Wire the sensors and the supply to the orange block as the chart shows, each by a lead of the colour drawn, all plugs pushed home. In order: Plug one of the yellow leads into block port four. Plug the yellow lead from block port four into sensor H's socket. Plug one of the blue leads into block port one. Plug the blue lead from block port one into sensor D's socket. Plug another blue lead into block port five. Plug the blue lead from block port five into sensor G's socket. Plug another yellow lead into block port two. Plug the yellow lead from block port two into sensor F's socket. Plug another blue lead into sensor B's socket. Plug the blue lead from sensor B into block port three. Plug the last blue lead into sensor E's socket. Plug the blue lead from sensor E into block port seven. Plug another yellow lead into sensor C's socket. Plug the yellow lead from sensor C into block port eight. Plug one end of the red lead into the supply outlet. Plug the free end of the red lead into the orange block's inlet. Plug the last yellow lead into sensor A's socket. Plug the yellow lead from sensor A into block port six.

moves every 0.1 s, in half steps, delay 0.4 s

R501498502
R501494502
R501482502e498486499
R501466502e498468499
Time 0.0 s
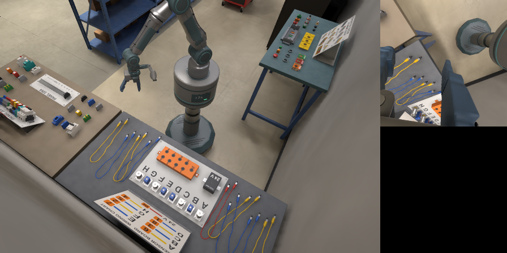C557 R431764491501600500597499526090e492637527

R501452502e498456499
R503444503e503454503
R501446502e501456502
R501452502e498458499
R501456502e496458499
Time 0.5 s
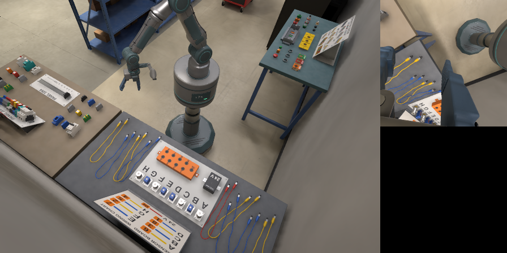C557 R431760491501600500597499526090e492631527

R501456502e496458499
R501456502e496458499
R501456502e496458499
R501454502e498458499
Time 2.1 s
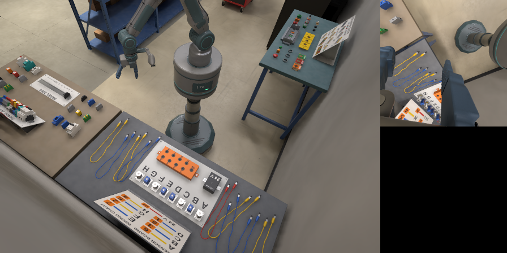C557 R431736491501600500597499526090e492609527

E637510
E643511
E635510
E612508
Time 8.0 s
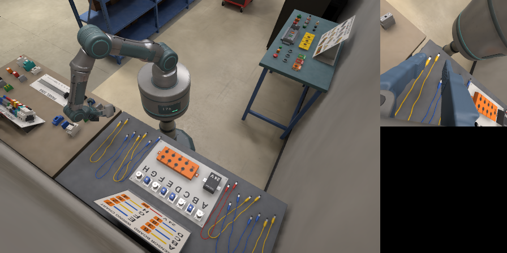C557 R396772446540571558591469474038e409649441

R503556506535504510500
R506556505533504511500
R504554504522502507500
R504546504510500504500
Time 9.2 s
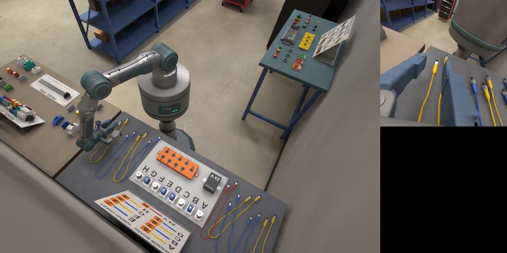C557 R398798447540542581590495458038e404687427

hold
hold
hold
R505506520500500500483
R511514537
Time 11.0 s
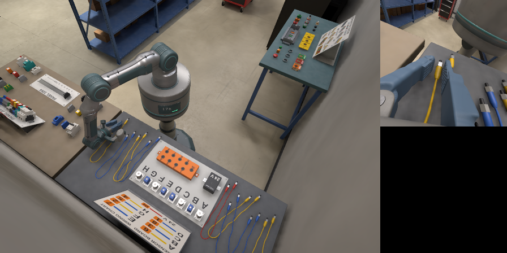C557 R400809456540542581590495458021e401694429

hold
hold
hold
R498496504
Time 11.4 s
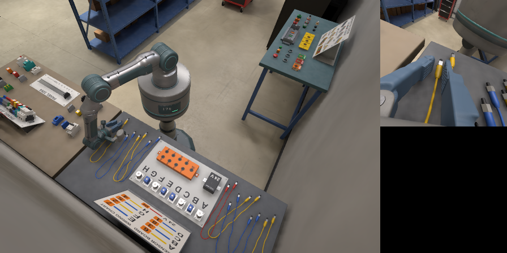C557 R400809456541542581590494458021e401695429

R500486504
R500468504
R502448502
R502450502
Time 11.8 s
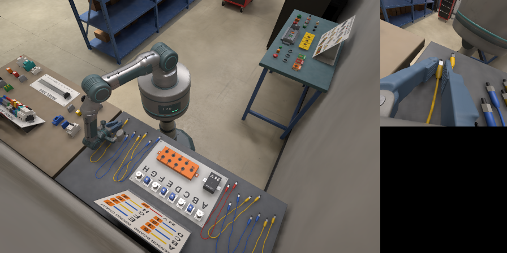C557 R400809456541541581590494457012e401695429

R502470502500500500500
hold
hold
hold
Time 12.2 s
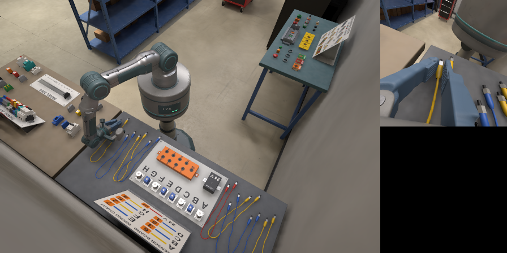C557 R400802456540542581591495458012e401687430

hold
R510478497498498502500
R517456492494498503500
R524444484483504510500
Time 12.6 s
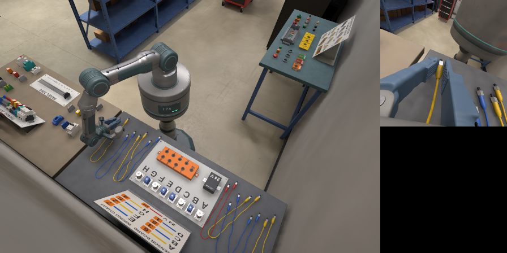C557 R400800456540542581590495458012e401686430

R528446483476510514500
R530448478471514518500
R532450476470514519500
R536452472469514519500
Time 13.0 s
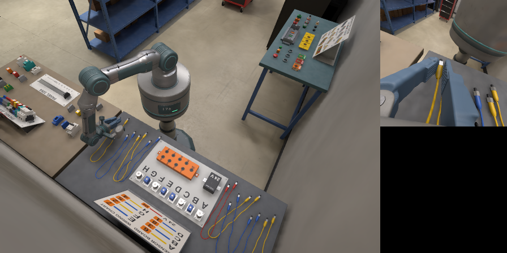C557 R402795455539545581591495459012e404676429

R543456469469514519500
R547462464470512520500
R551466460470510520500
R557472456470510520500
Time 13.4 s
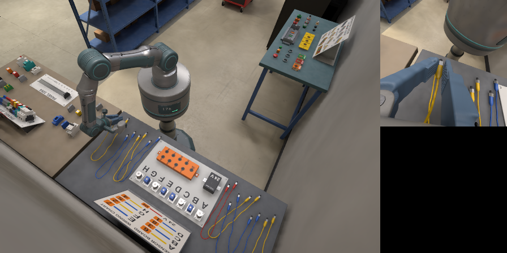C557 R408785450538565566588498452012e411653435

R563478453470508519500
R568486450467508519500
R570492447466506518500
R575496443467506519500
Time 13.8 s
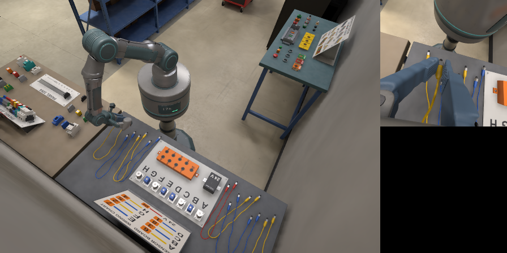C557 R417778442531582548584500445012e424636439

R575498439467504519500
R575500436467502519500
R573498434466500518500
R571498431466498518500
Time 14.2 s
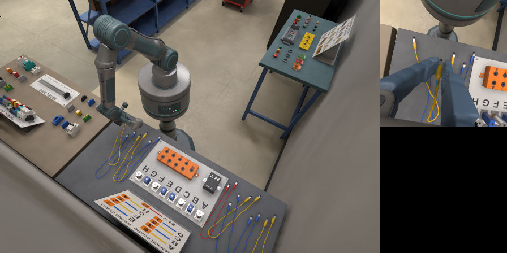C557 R431776431520594527581500442012e439625441

R571498427465498516500
R571496424464496516500
R573494427464496515500
R576494431466494514500
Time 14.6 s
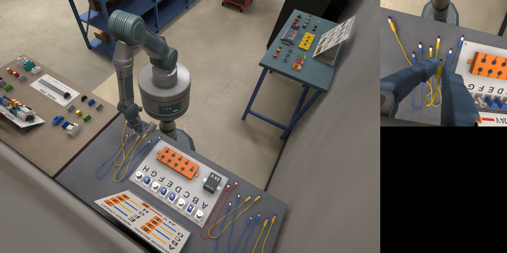C557 R446776417506600505581498441012e454620440

R577498436469494511500
R574514449472496512500
R571532459474496512500
R559554476478498514500
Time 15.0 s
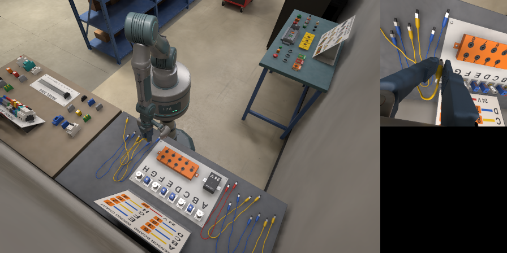C557 R460777403495598481582494444012e468621436

R543570494484500515500
R527568504491498513500
R514552507500496507500
R506528506
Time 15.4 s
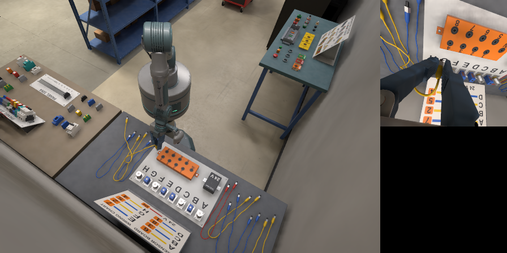C557 R474781392487592463585491448012e484629427

R500510504502500499500
hold
hold
hold
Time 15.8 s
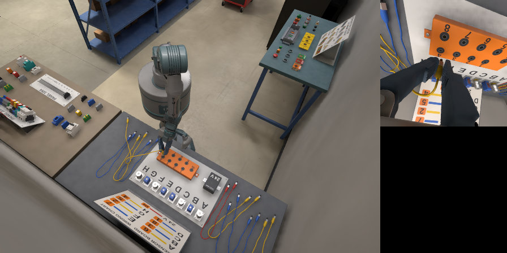C557 R479793393480589459586496449012e492641418

hold
hold
hold
hold
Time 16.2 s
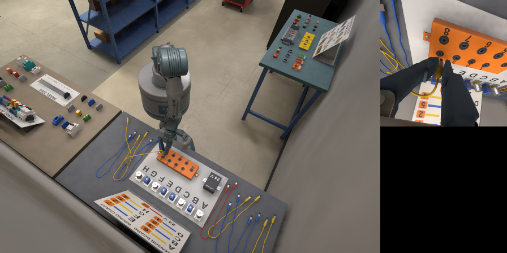C557 R479794393480589459586495449012e492641418

hold
hold
hold
hold
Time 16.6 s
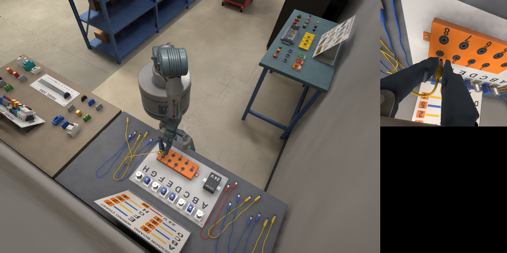C557 R479794393480589459586495449012e492641418

hold
hold
hold
hold
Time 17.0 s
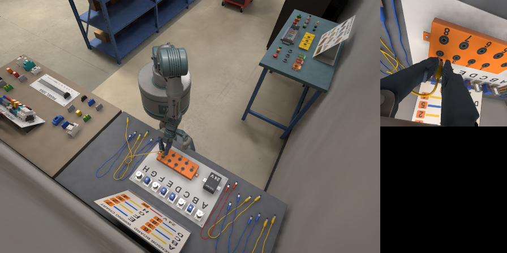C557 R479794393480589459586495449012e492641418

hold
hold
hold
R497504507496500505500
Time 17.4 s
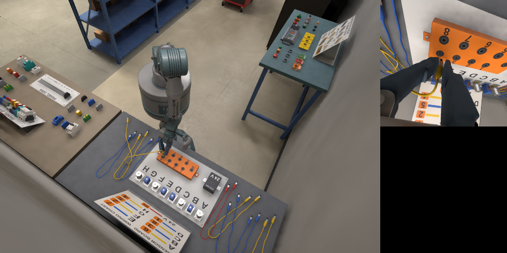C557 R479794393480589459586495449012e492641418

R492512510493500507500
R494514509
R498512504
R499510503
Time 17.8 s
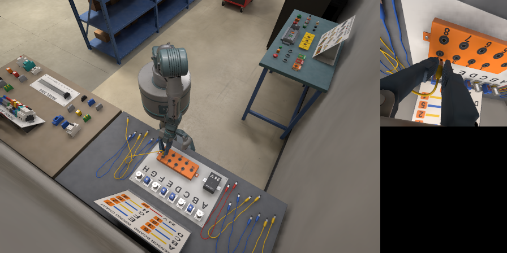C557 R479794393480589459586495449012e493642418

R499512503
R499508503
R500506500
R501506502
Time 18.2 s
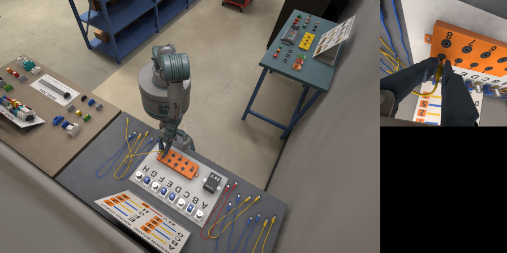C557 R478797394478587456586496449012e494646415

R499506503
hold
hold
hold
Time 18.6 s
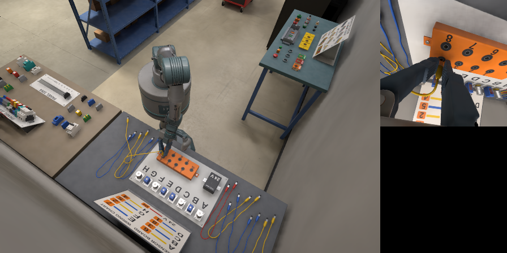C557 R478799394478587457586496449012e495648414

R500506500
R500512500
R498514501
R498516501
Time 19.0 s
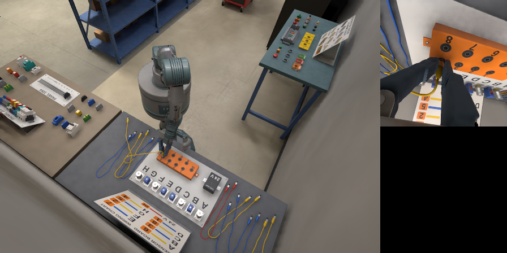C557 R478800394478587456586496449012e495649413

R498518501
R498518501
R498516501
R499512503
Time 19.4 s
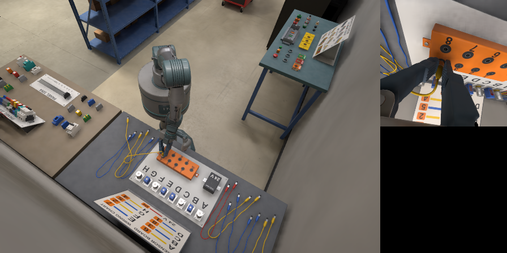C557 R478801394477587456586496449012e495651412

R499508503
R499504503
R499502503502500499500
R499498503
hold
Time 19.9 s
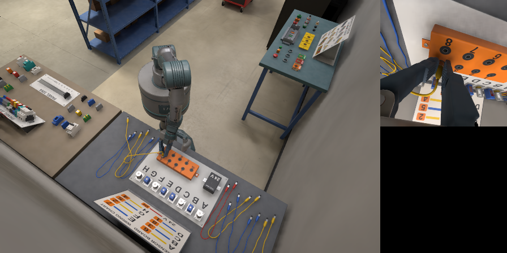C557 R478802394477587456586497449012e496651412

hold
hold
R499500503
R499506503
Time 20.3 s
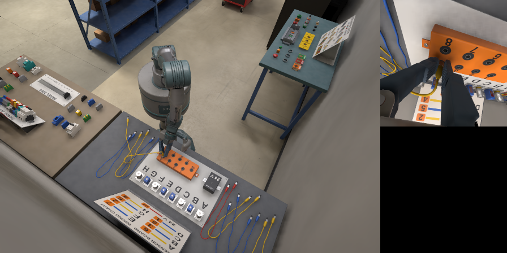C557 R478802394477587457586497449012e495651412

R499510503
R499514503
R499516503
hold
